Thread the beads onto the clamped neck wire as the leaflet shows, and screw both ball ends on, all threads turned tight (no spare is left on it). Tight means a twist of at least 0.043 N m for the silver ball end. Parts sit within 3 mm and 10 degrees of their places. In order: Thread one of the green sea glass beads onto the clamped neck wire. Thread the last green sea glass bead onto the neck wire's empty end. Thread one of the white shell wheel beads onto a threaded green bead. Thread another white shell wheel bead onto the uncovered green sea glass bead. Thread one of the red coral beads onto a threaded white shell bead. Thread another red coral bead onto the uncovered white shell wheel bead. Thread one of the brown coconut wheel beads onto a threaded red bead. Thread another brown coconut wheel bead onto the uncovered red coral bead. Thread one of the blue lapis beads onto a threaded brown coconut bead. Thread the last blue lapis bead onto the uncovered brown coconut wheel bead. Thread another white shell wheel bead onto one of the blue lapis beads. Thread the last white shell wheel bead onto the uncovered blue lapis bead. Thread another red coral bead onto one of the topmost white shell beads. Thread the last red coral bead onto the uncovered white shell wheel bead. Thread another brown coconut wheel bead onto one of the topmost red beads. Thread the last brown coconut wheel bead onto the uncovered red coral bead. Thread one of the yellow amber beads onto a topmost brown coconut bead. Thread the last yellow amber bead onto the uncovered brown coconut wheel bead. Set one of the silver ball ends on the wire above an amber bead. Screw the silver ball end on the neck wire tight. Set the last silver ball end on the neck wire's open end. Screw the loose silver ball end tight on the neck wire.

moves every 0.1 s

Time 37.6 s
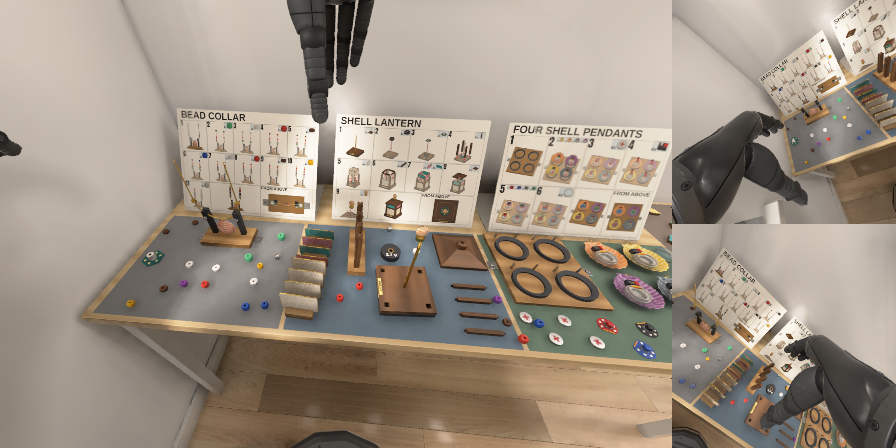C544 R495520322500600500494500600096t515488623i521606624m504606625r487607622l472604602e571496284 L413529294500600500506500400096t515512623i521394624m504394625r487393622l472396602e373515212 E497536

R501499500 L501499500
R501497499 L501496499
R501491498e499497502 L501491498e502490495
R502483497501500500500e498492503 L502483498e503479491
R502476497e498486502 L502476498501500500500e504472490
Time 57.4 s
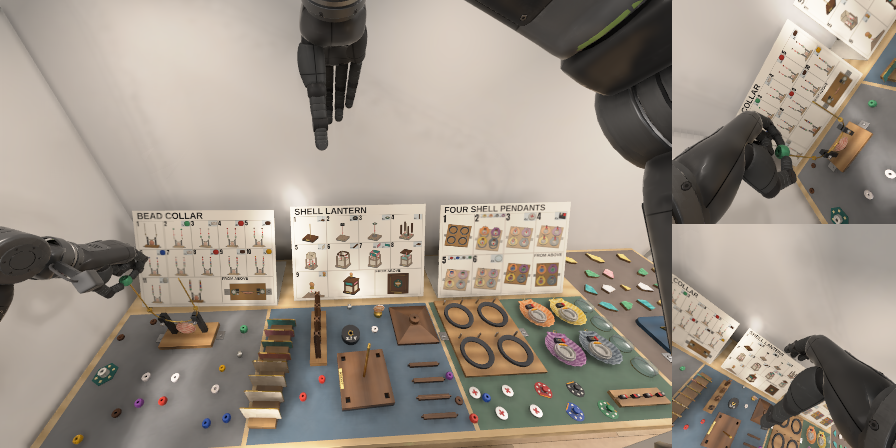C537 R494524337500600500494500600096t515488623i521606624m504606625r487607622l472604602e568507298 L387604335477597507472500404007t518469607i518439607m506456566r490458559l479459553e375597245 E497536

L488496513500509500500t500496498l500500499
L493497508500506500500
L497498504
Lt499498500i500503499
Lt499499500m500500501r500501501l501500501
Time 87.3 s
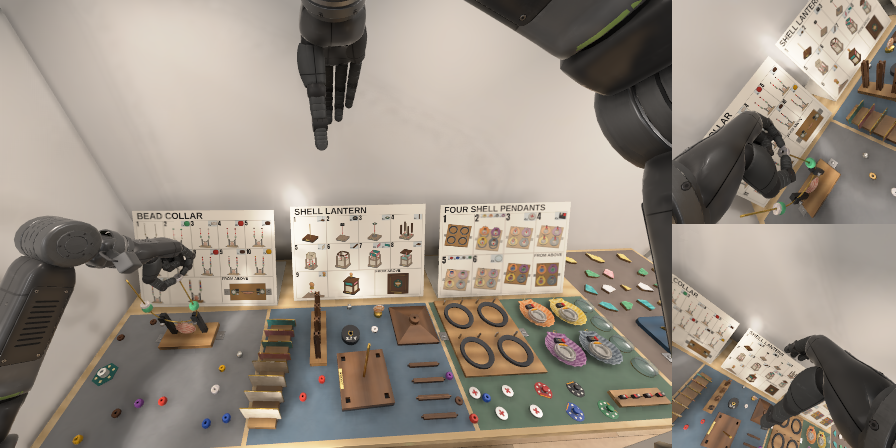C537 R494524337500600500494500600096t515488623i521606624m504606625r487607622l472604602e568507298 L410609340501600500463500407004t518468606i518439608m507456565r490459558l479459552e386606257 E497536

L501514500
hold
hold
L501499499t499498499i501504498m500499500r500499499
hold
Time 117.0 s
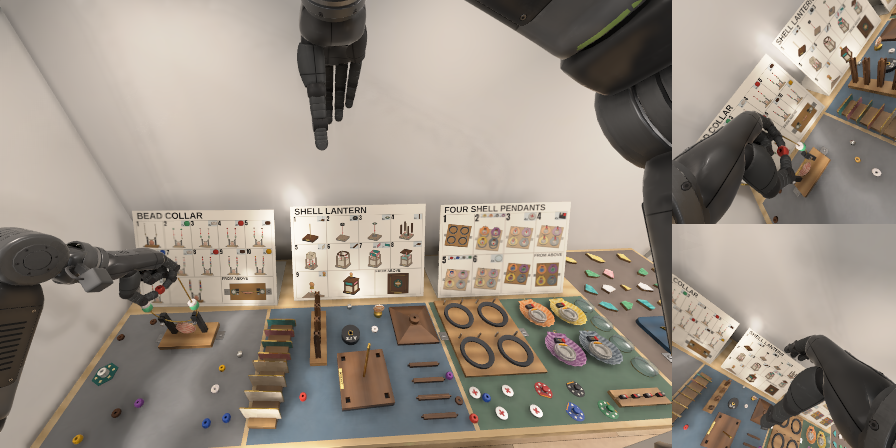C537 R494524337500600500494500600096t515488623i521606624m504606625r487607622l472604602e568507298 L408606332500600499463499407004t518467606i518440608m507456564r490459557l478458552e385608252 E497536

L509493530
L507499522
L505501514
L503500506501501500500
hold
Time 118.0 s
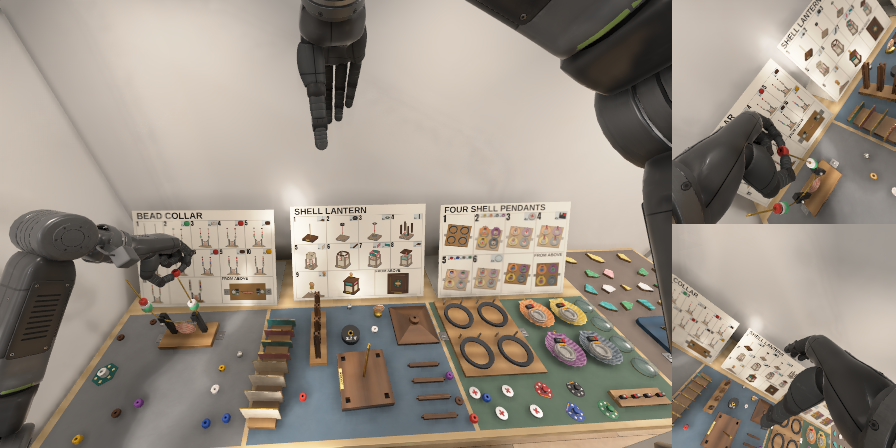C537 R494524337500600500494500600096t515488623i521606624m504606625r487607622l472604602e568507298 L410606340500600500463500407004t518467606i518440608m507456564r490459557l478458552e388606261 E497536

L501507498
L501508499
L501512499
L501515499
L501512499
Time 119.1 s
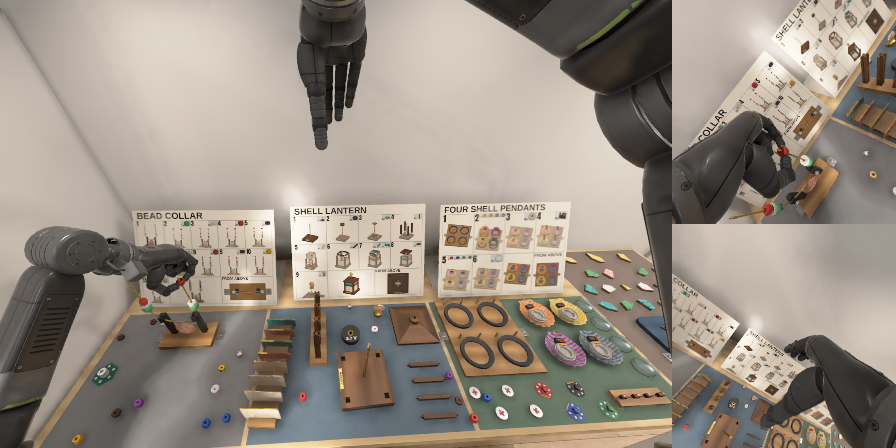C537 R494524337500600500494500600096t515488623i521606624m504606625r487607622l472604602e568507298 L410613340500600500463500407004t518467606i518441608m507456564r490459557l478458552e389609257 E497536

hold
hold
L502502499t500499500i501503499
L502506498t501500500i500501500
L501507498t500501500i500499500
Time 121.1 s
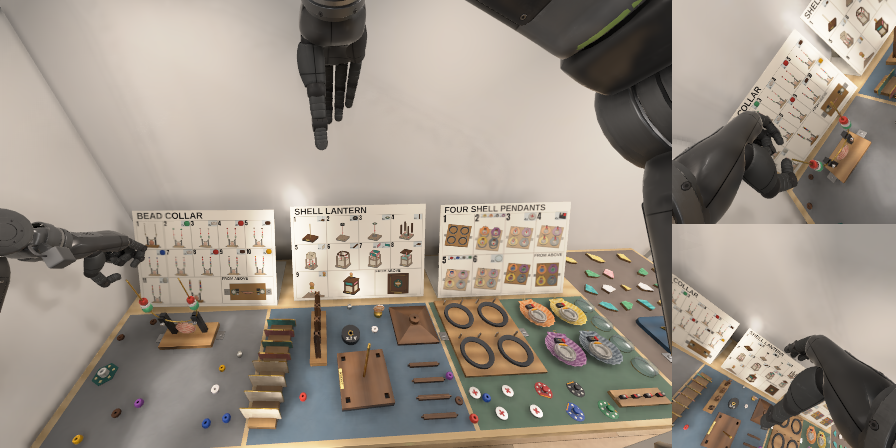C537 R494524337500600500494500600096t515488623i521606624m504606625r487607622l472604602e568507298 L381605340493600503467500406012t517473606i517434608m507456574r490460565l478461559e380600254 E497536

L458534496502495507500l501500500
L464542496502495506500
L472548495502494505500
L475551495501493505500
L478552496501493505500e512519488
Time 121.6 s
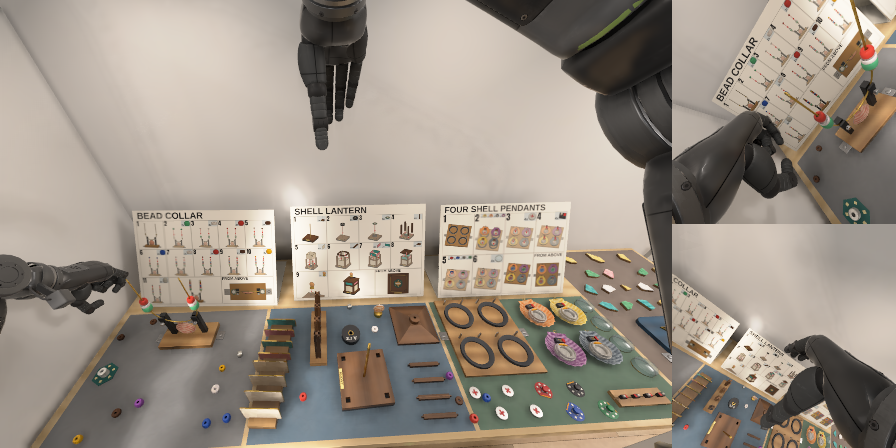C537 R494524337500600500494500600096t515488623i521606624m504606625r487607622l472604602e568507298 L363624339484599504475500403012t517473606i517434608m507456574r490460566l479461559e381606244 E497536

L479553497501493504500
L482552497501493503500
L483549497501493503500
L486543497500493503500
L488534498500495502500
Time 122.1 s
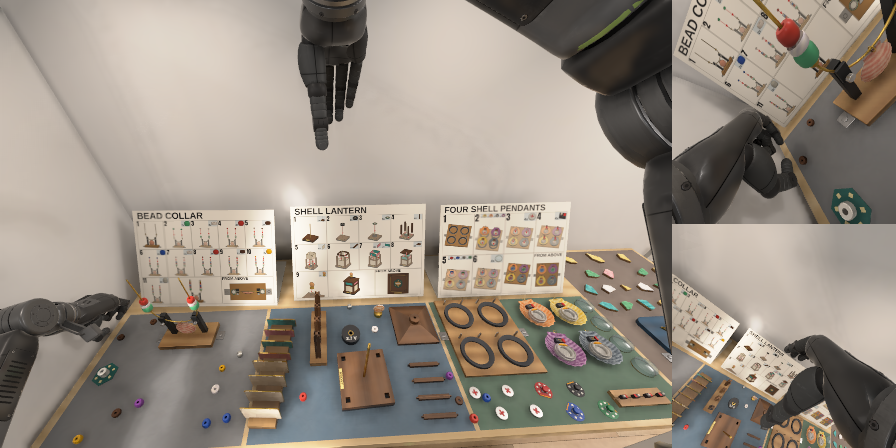C537 R494524337500600500494500600096t515488623i521606624m504606625r487607622l472604602e568507298 L352653337477597502489500401012t517473606i517434608m507456574r490460566l479461559e387613241 E497536

L492524499501496501500
L494516500501497501500
L496510501
L497506502
hold
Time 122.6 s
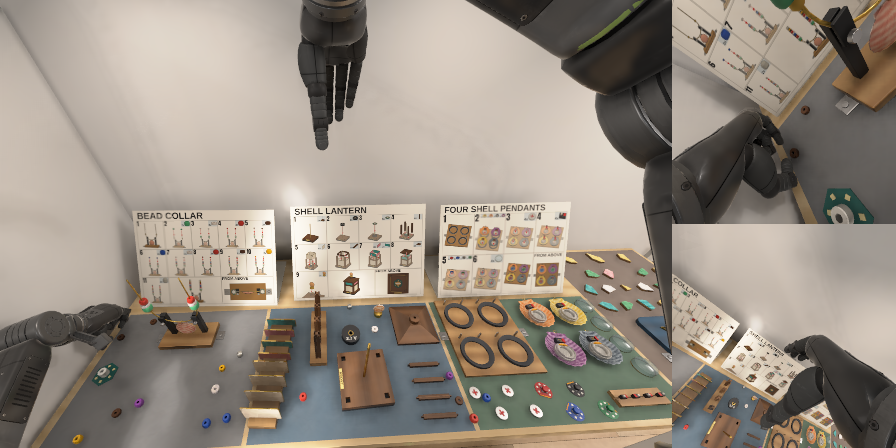C537 R494524337500600500494500600096t515488623i521606624m504606625r487607622l472604602e568507298 L348662338476597502493500400012t517473606i517434608m507456574r490460566l479461559e389615243 E497536

L500500500
L501498500
hold
L501499500
L500504500
L500509500
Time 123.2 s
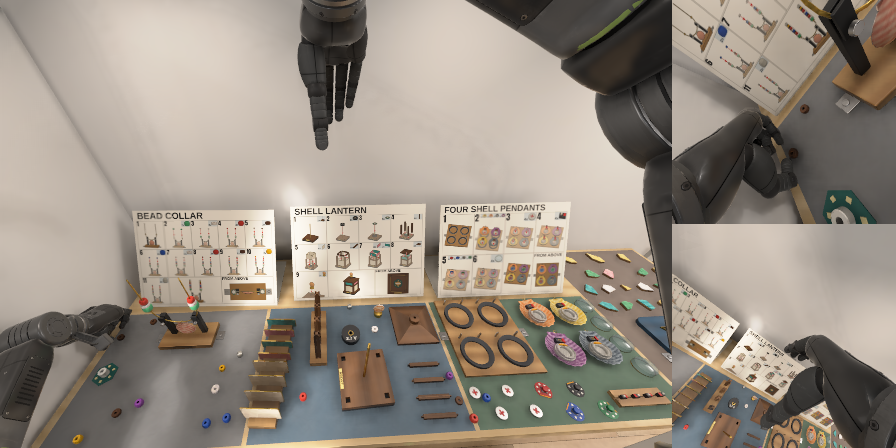C537 R494524337500600500494500600096t515488623i521606624m504606625r487607622l472604602e568507298 L347664338476597502493500400012t517473606i517434608m507456574r490460566l479461559e389615244 E497536

L500512500
L501512501
L501510500
L501505500
L501501499
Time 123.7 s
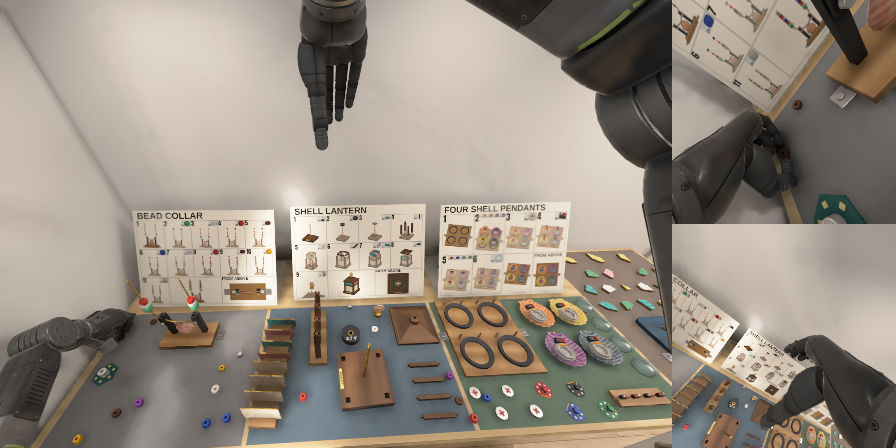C537 R494524337500600500494500600096t515488623i521606624m504606625r487607622l472604602e568507298 L347669339476597502493500400012t517473606i517434607m507456574r490460566l479461559e391616245 E497536

L501501499
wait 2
Lt500497500i500502501
Lt500495500i500504501
hold
L501501498i501505500
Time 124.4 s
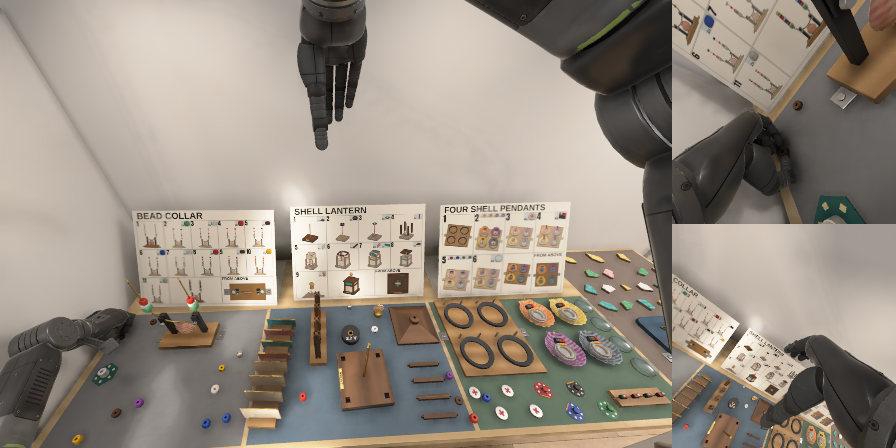C537 R494524337500600500494500600096t515488623i521606624m504606625r487607622l472604602e568507298 L347669339476597502493501400007t518468606i518437608m507456574r490460566l479461559e390616246 E497536

Lt500498500i501505500
Li501505500
Li500500501
Lt500500499i500501499m500500499
L501500498t500498498i500503498m500500497r500500497l500500497
L501495498i500503499
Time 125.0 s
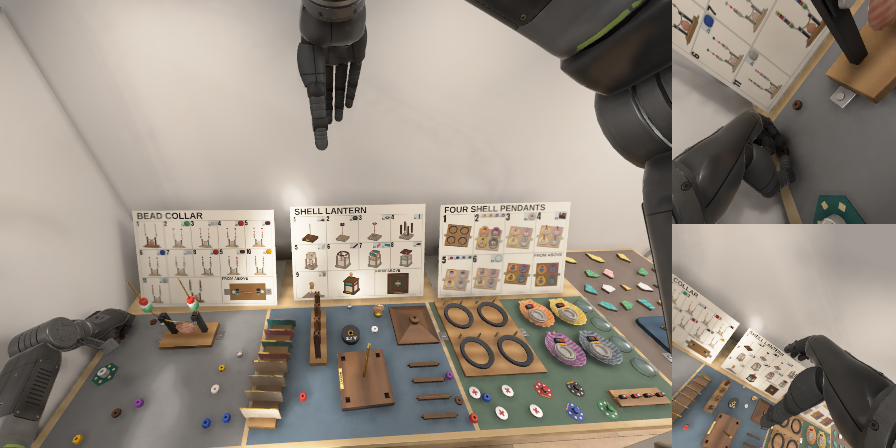C537 R494524337500600500494500600096t515488623i521606624m504606625r487607622l472604602e568507298 L347669339476597502493501400005t517468606i518439607m507456574r490460566l479461559e390616246 E497536

L502487498t501497499i501504499m500500497r500500497
L506474499500499500500m500500497r500500497l501499498
L511465498500498500500m500500497r500500497l501499498
L514455497500497501500t500499500i500503500m500500497l500499498
L516449496500497500500i500502500m500500497r500499498
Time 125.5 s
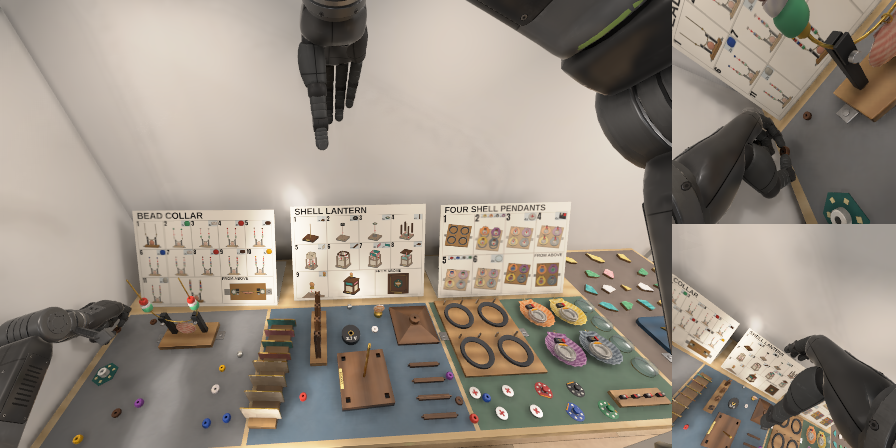C537 R494524337500600500494500600096t515488623i521606624m504606625r487607622l472604602e568507298 L351656338476597501495500400003t518467606i519440608m507456568r490460560l479460555e388615242 E497536

L515446495500497500500i500502499m500500499e493494496
L514446494499497500500r499499500e493493499
L513446493t499497499i500503498
L513445494500501500500t500497499r500499500
L515447494500505500500t500496499i501504499m500500499r500499499l500500499
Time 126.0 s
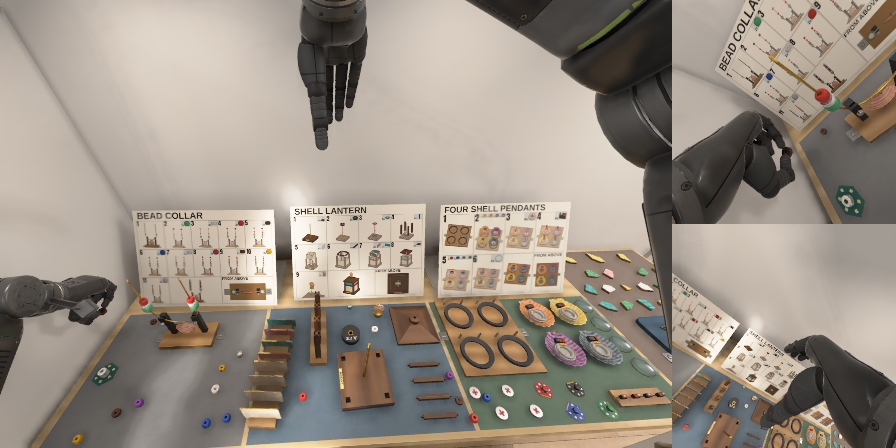C537 R494524337500600500494500600096t515488623i521606624m504606625r487607622l472604602e568507298 L357632335475597500499500400003t518467606i518441607m507456567r490459560l478459554e384610241 E497536

L518448496500508499500m500499498r500499498
L524456499500512499500i500502500l500500498
L529463503500516500500t500501501i500500501m499500508r500502507l501502506
L533474506499516500500t500498501i500503501
L535481508500515500500t499497501i500503501
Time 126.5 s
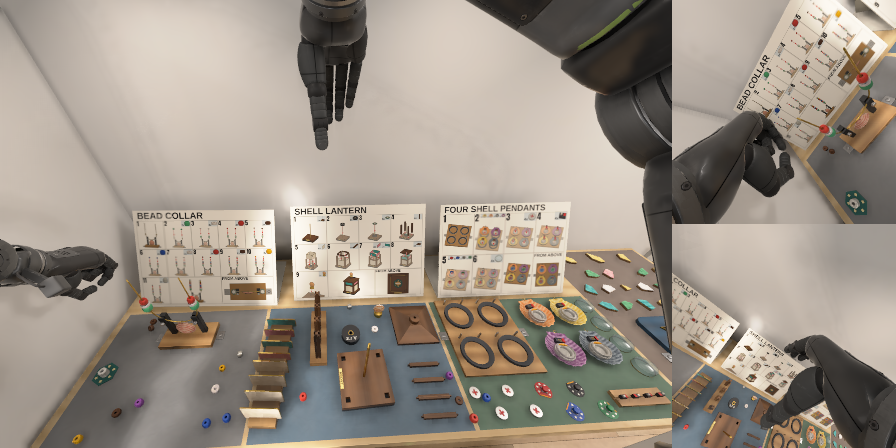C537 R494524337500600500494500600096t515488623i521606624m504606625r487607622l472604602e568507298 L370609335476597506477500403000t518463606i519445607m506457572r490460564l479461558e379603246 E497536

L529489507500511499500i500504501
L516494504t500496500i500503500m500500501
Lt500496500
L501499499500500500500t501498499i501503498m500500499
Lt501498498m500500497r500500497l500499498
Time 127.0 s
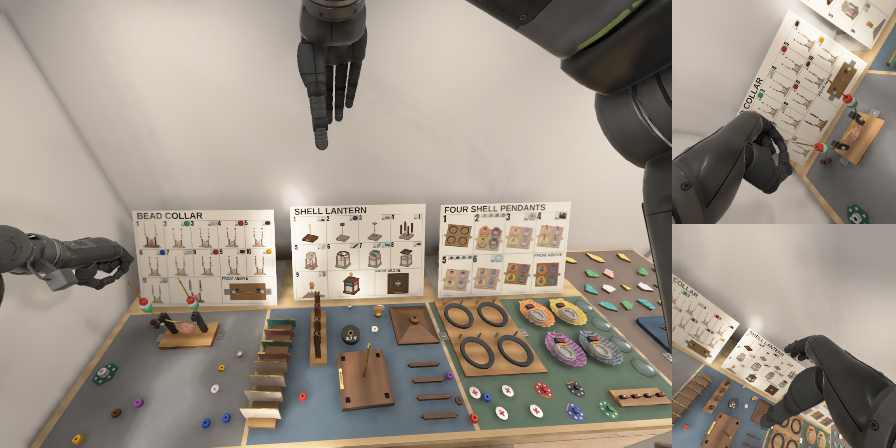C537 R494524337500600500494500600096t515488623i521606624m504606625r487607622l472604602e568507298 L378606338477597508467500405000t517459607i519447608m506457574r490460566l479461559e379602249 E497536

Lm500500498r500500498l500500498
L499502501t500502499i500499499
L497509504500499499500t500508502i499491500m500500501r500500501l500500501
L493520508500498497500t500512500i498486500m500500502r500500502
L489530511499497496500t500511501m500500502
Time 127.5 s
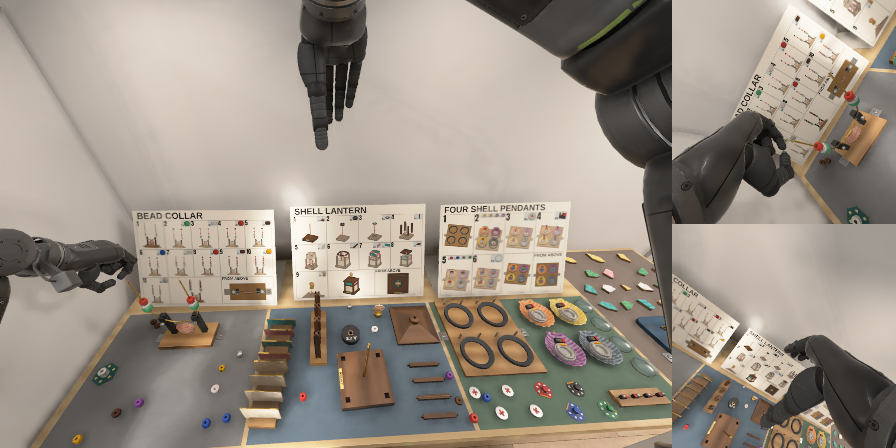C537 R494524337500600500494500600096t515488623i521606624m504606625r487607622l472604602e568507298 L376609339478597507468500405000t518464607i519443607m506457572r490460564l478461558e380603249 E497536

L486540512498497493500l500500501
L486547511497497490500
L489552508497499490500
L494553505497502491500
L496553503498503493500
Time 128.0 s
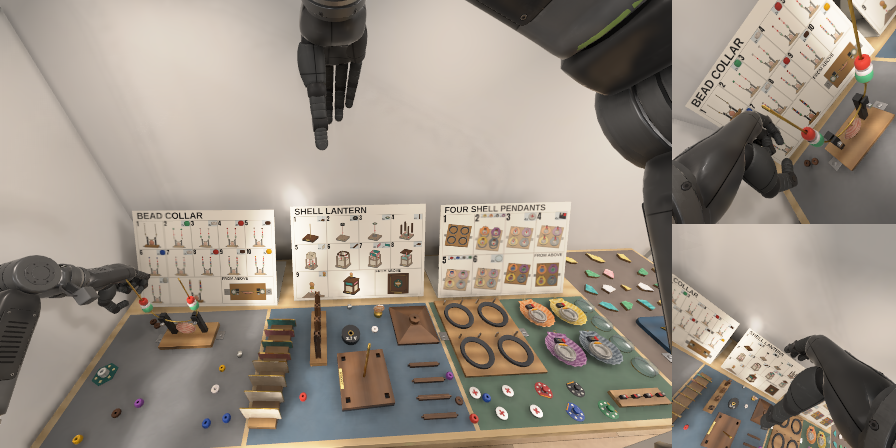C537 R494524337500600500494500600096t515488623i521606624m504606625r487607622l472604602e568507298 L370635344495600501471500404012t518472607i518434608m506457574r490460566l478461559e385608251 E497536

L498550503499503495500
L498545503
L499540503500502499500
L499531502
L500522501
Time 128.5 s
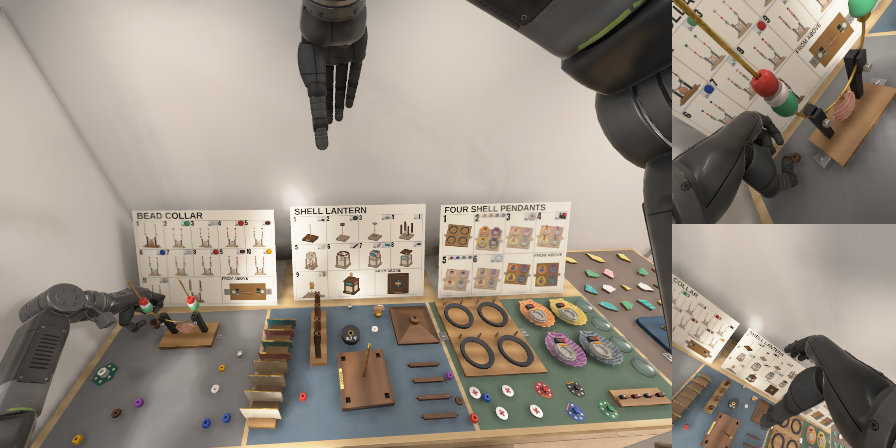C537 R494524337500600500494500600096t515488623i521606624m504606625r487607622l472604602e568507298 L369658346500600500467500406012t518473607i518434608m506457574r490460566l478461559e390612254 E497536

L500514502
L500508502
L499502502
L500500500
hold
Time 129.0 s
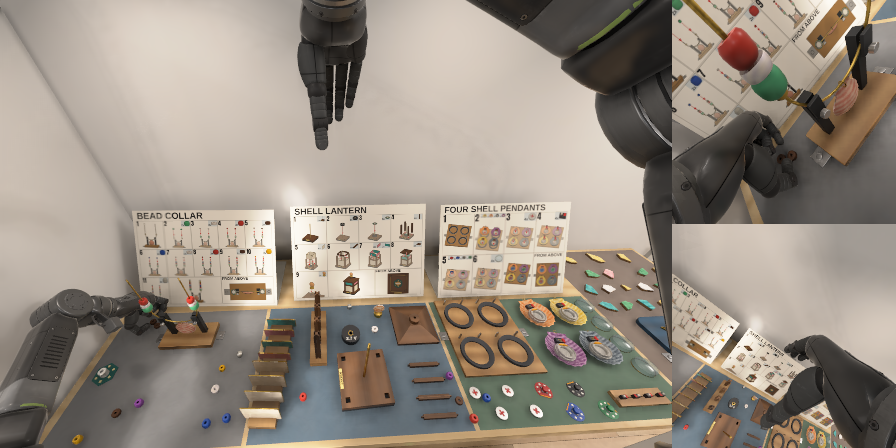C537 R494524337500600500494500600096t515488623i521606624m504606625r487607622l472604602e568507298 L368663347500600500467500406012t518473607i518434608m506457574r490460566l478461559e391612256 E497536

hold
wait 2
L501504499
L501509499
L501513500
L501512500
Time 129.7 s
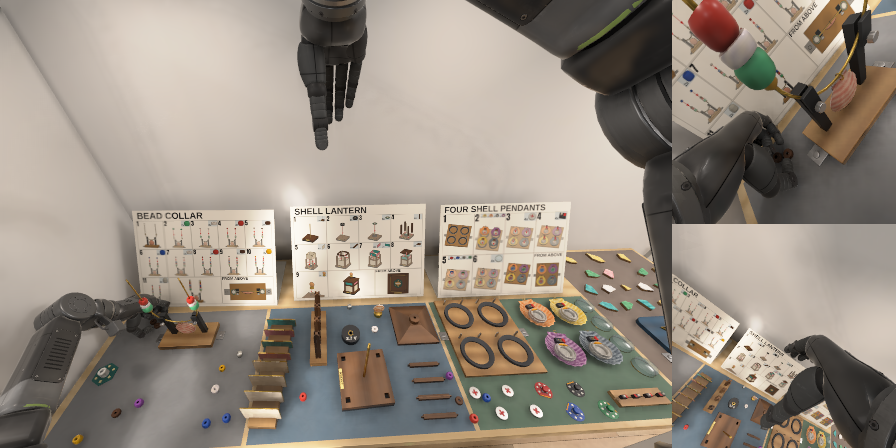C537 R494524337500600500494500600096t515488623i521606624m504606625r487607622l472604602e568507298 L368667347500600500467500406012t518473607i518434608m506457574r490460566l478461559e392613257 E497536

L501509499
L501505499
hold
L501500499
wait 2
Lt500495500i500504501
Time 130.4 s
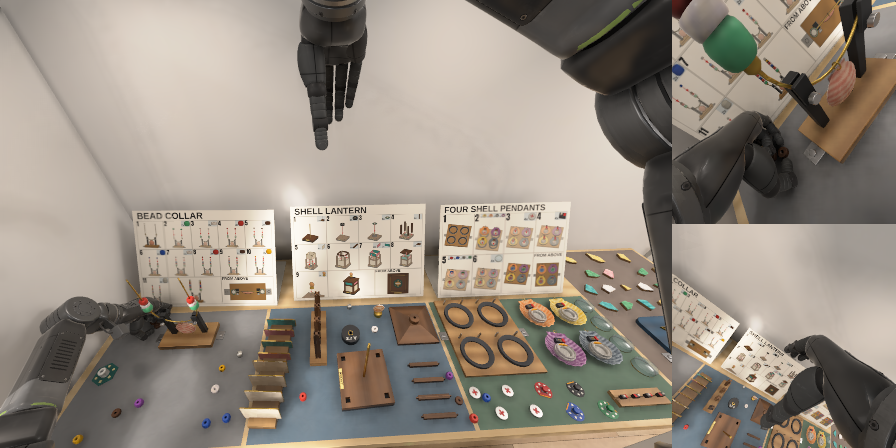C537 R494524337500600500494500600096t515488623i521606624m504606625r487607622l472604602e568507298 L368670347500600500467500406012t518473607i518434607m506457574r490460566l478461559e393613258 E497536

hold
Li500505501
Li501505500
Lt500499500i501505500
Lt500501500i500501500
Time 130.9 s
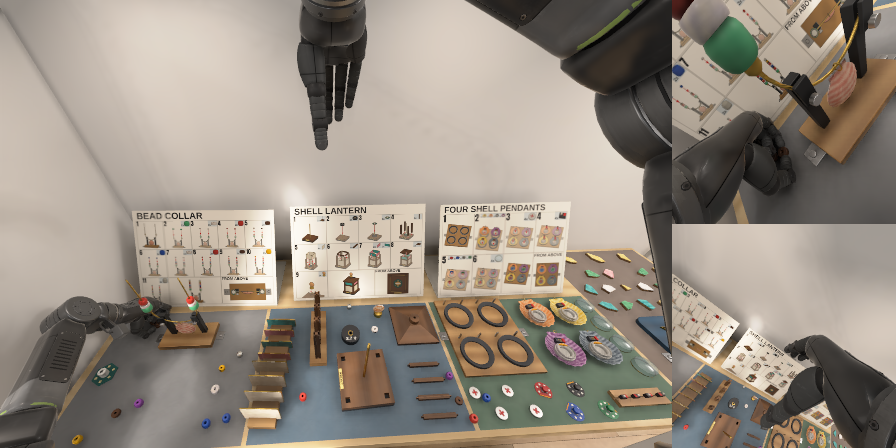C537 R494524337500600500494500600096t515488623i521606624m504606625r487607622l472604602e568507298 L368670347500600500467500406005t518468607i518439608m506457574r490460566l478461559e393613257 E497536

Lt500500499i500502499l501500499
Lt500498498i500503498m500500497r500500497l501500497
L501497499
L501489499t500497499i500504499m500500497r500500497
L501476499i500503500m500500497r500500497l501499498
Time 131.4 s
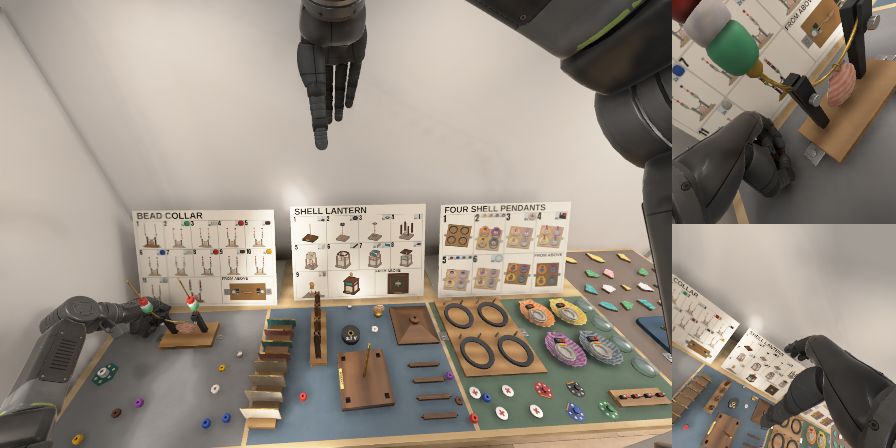C537 R494524337500600500494500600096t515488623i521606624m504606625r487607622l472604602e568507298 L369668347500600500467500406002t518466605i519442606m506457571r490460563l479461557e393613257 E497536

L501464498t500498500m500500497l501499498
L502453497t500497501i500502501m500500504r500500504l500500503
L502446497500501500500t500497501i500503501
L501443496t500497501i501504501
L499444496500502500500t500497500i501504500
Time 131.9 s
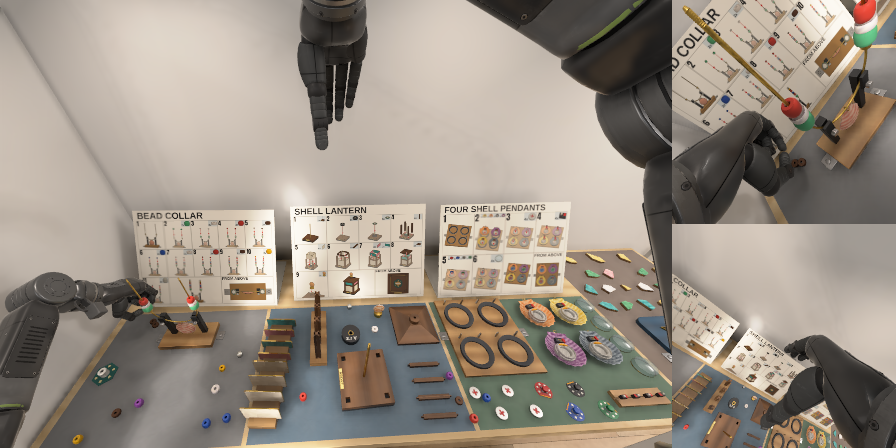C537 R494524337500600500494500600096t515488623i521606624m504606625r487607622l472604602e568507298 L369646346499600500466500406000t518462606i519446608m506457573r490460566l479461559e387609254 E497536

L499463497t500497500
L500485499t500496500
Lt500496500
L501499499t500500499
L501498499t500499498i500503498m500500498r500499498l500500499
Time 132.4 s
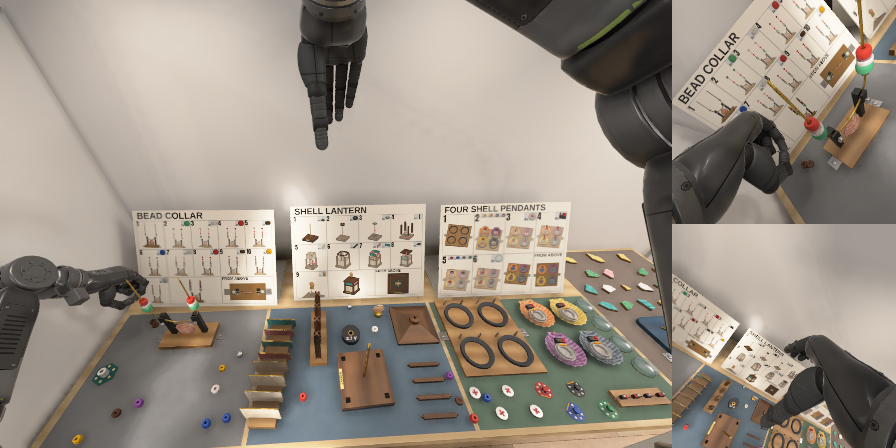C537 R494524337500600500494500600096t515488623i521606624m504606625r487607622l472604602e568507298 L368636346500600500465500406000t518460607i520448608m506457574r490460566l479461559e385606254 E497536

Li500504498m500500497r500500497l500500498
Lt500498499m500500497l500500497
Lm500500497r500500497
hold
L502499502500501500500t500499500i500500499
L504499507500503500500t500505500i499493500m500500502r500500502l501500501
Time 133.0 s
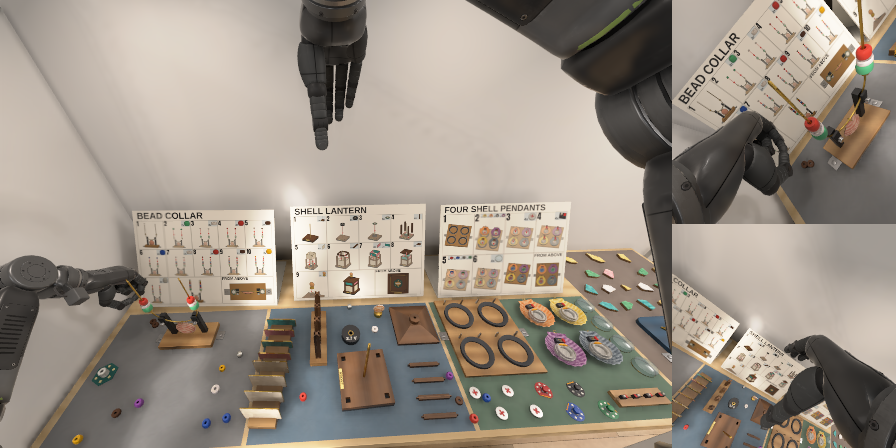C537 R494524337500600500494500600096t515488623i521606624m504606625r487607622l472604602e568507298 L368636346500600500465500407000t517461606i519449607m506457569r490460562l478461556e385606255 E497536

L507503514500505500500t500510501i498486500m500501503l500500502
L509509520500507501500t500511500i498486500m500500505
L508519517500508500500m500500502r500500502l500500502
L505527509500507500500t500504500m500499502r500500502
L499534497501505500500
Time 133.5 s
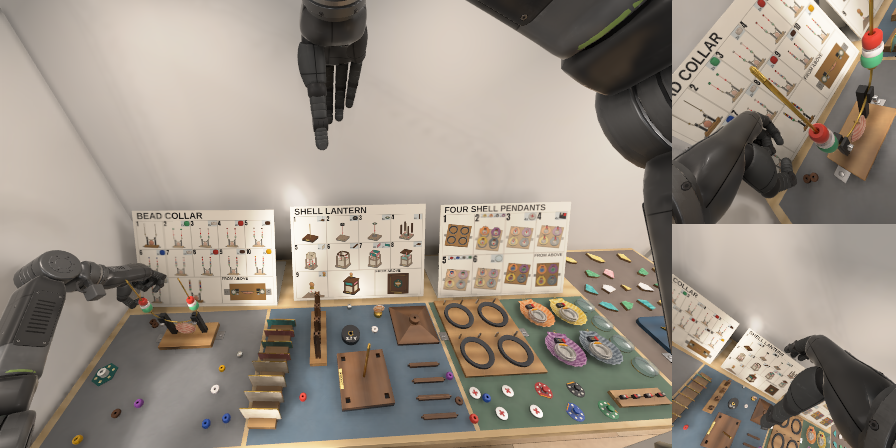C537 R494524337500600500494500600096t515488623i521606624m504606625r487607622l472604602e568507298 L371644353500600499454500411011t517472606i517434607m506457574r490460565l479461559e388604264 E497536

L495535488l500500501
L492531484500501500500
L492525485
L493519490
L496514494
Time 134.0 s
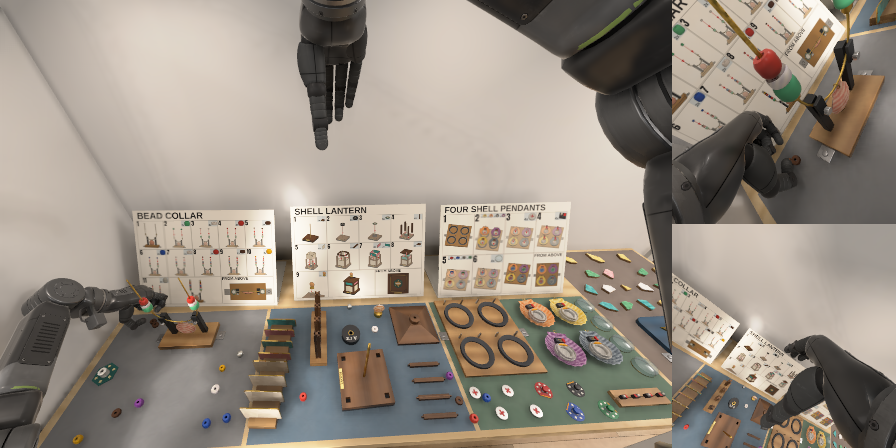C537 R494524337500600500494500600096t515488623i521606624m504606625r487607622l472604602e568507298 L368659348500600500452500412012t517472606i517433607m506456574r490460566l478461560e390608261 E497536

L498509498
L499506500500501500500
L500503502
hold
hold
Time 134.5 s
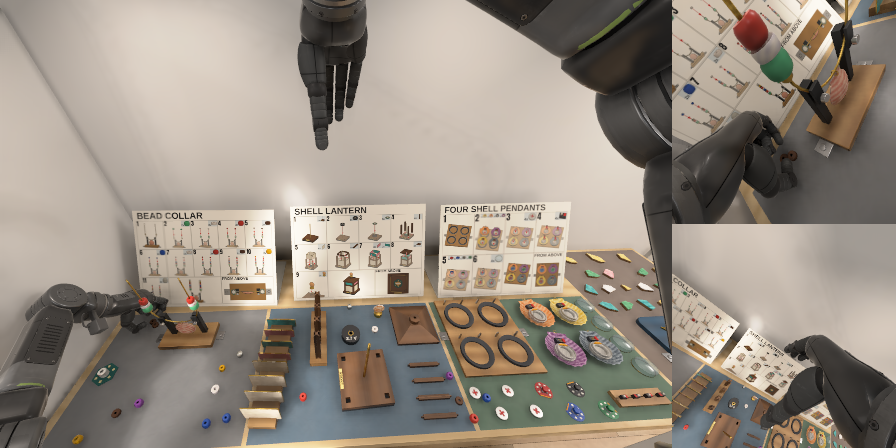C537 R494524337500600500494500600096t515488623i521606624m504606625r487607622l472604602e568507298 L367663348501600500451500413012t517472606i517433607m506456574r490460566l478461560e390607262 E497536

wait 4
L500499499
hold
hold
hold
L501503499
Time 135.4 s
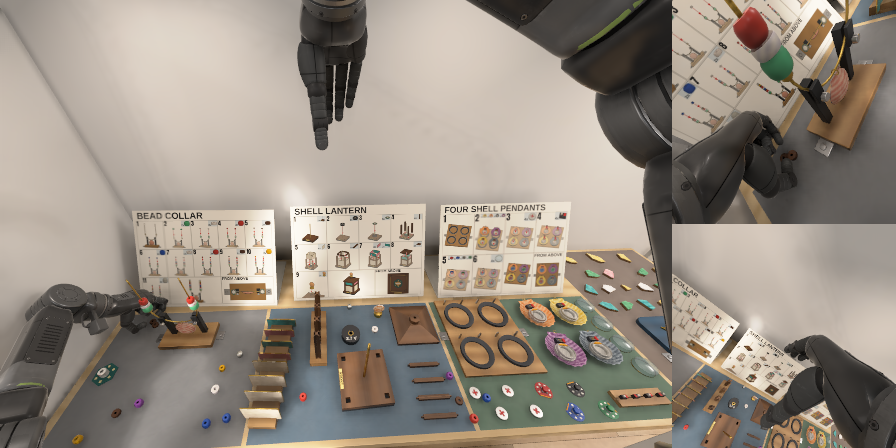C537 R494524337500600500494500600096t515488623i521606624m504606625r487607622l472604602e568507298 L366663348500600500451500413012t517472606i517433607m506456574r490460566l478461560e390607262 E497536

L501509499
L502513499
L501512499
L501508499
L501504499
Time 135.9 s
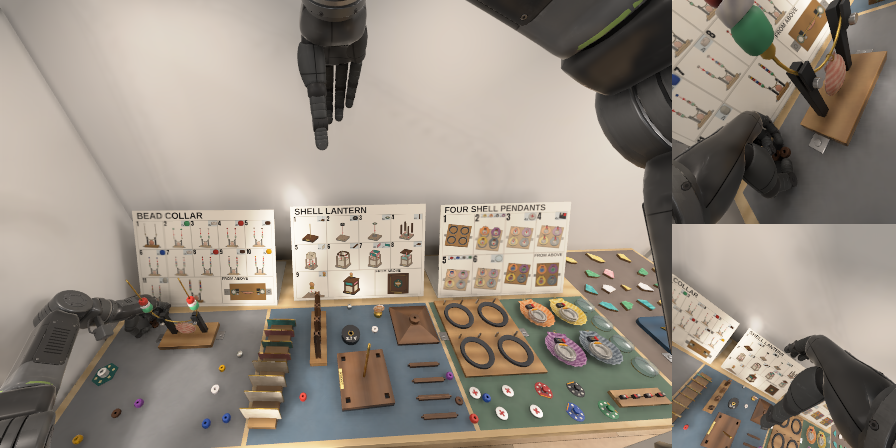C537 R494524337500600500494500600096t515488623i521606624m504606625r487607622l472604602e568507298 L366669348501600500451500413012t517472606i517433607m506456574r490460566l478461560e392608264 E497536

L501502499
hold
hold
Li500500501
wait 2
Lt500495500i500505501
hold
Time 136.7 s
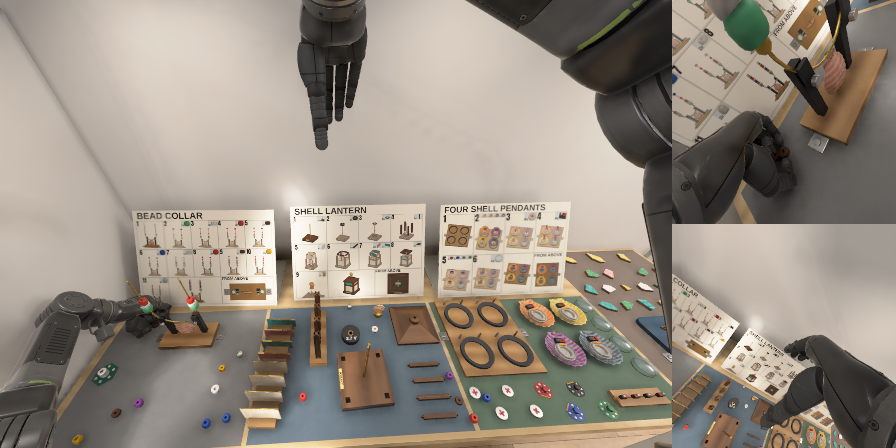C537 R494524337500600500494500600096t515488623i521606624m504606625r487607622l472604602e568507298 L366670348501600500451500413009t517471606i518436608m506456574r490460566l478461560e392608265 E497536

hold
Lt500498500i501505500
Lt500499500i501505500
Lt500498500i501505500
Lt500501499i500501499m500500499
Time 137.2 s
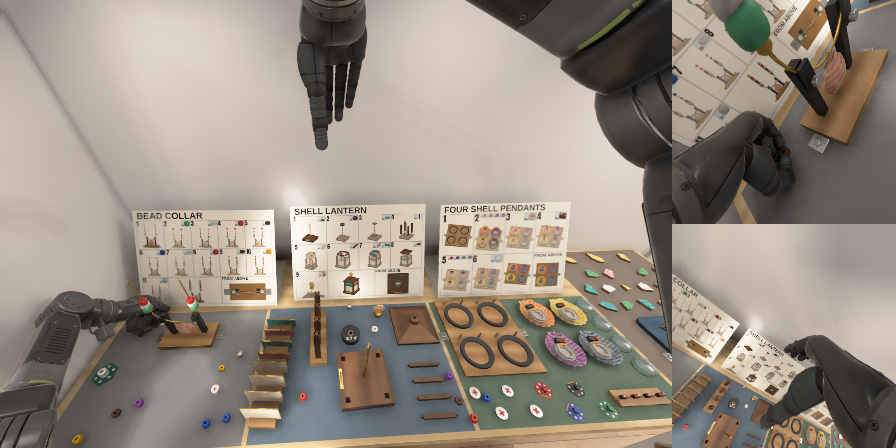C537 R494524337500600500494500600096t515488623i521606624m504606625r487607622l472604602e568507298 L366669348501600500451500413004t517468607i518441608m506456574r490460566l478461560e392608265 E497536

L501500498500500501500t500498498i500502498m500500497r500500497l501500497
L501499498t501498498
L501496499t501496499i501504499m500500497
L501493499m500500497r500500497l501500497
L501490499m500500497
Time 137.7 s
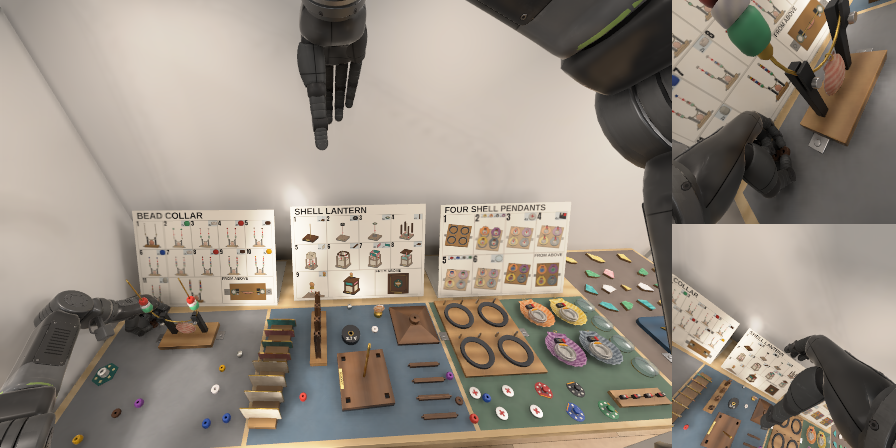C537 R494524337500600500494500600096t515488623i521606624m504606625r487607622l472604602e568507298 L367668348500600500451500413003t518467606i519441608m507456570r490460562l479461556e392608264 E497536

L501490499t500497499i500505498m500500497r500500497
Lm500500497r500500497l500499498
hold
Lm500500497r499499498
hold
Lm500499498l500499499
L501497499
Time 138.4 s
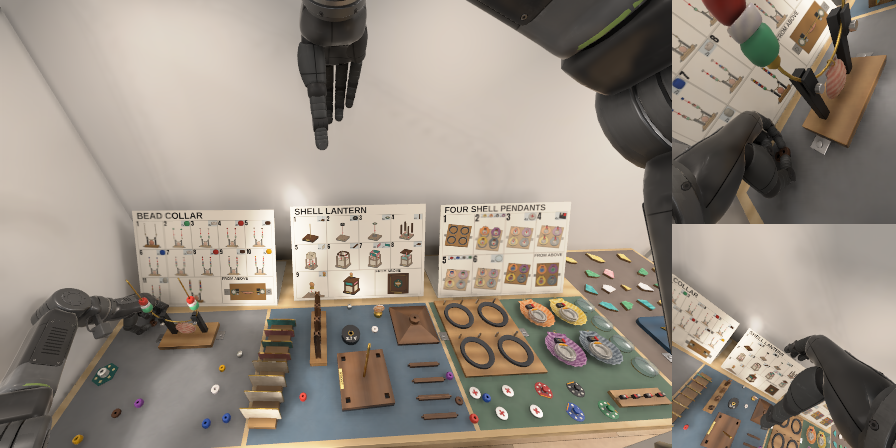C537 R494524337500600500494500600096t515488623i521606624m504606625r487607622l472604602e568507298 L366667348500600500451500413003t518467606i518441608m507456565r490459558l479460553e391608263 E497536

L501496499r500498499
L500495499
hold
L501496499
hold
